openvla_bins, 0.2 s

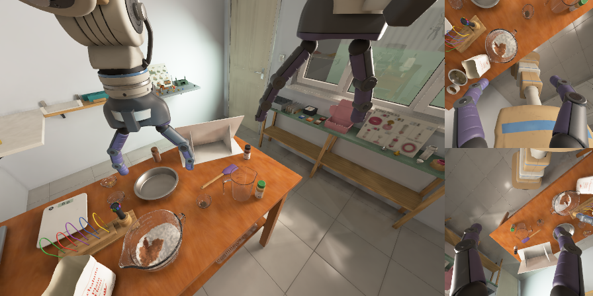R 134 -53 251, 0 79 61, -100 -2 2, 126, tips 0 -74 146, 0 74 147. L -130 36 323, 0 79 61, 99 -7 9, 110, tips 0 64 146, 0 -63 147. Base. Head 1 38. Camera 726, 0 -79 -62

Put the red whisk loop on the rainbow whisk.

127 128 128 128 128 128 255 128 128 128 128 128 128 97 142 141 130 100 104 191 128 124 128 128 136 128 128 128 128 128 128
